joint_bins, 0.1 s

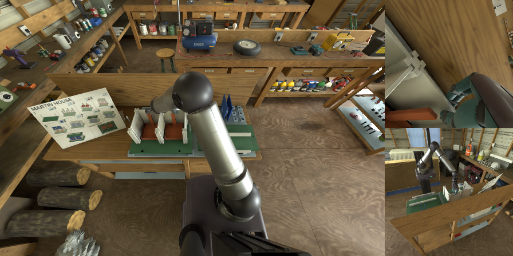R joints -37 46 3 88 -70 46 82, 583 255 168, 9 -40 -91, 100 3 8, 0, tips 15 40 124, 25 54 125, 7 55 126, -10 41 59, -19 37 58. Torso joints 796. Base. Head 0 56. Camera 14 156 809, 56 0 -83, 0 -100 0

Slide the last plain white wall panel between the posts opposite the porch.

128 128 128 128 128 128 128 0 128 128 128 128 128 128 128 128 128 128 128 128 128 128 128 128 128 128 128 128 128
